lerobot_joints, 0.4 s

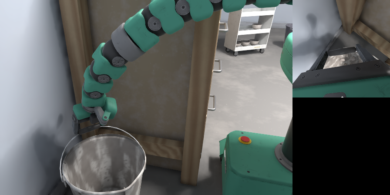R joints -34 32 13 9 -26 12 -111, 768 111 324, 34 -24 -91, -64 -77 -4, 90. Torso joints 24. Camera 381 741 827, 23 -85 -48, -97 -25 0
{"j1.pos": -34.1, "j2.pos": 31.6, "j3.pos": 12.8, "j4.pos": 8.8, "j5.pos": -26.1, "j6.pos": 11.7, "j7.pos": -111.4, "grip.pos": 82, "t1.pos": 24.4}

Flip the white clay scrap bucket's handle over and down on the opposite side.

{"j1.pos": -43.5, "j2.pos": 27.5, "j3.pos": 17.6, "j4.pos": 12.0, "j5.pos": -36.3, "j6.pos": 12.4, "j7.pos": -103.7, "grip.pos": 80, "t1.pos": 24.3}
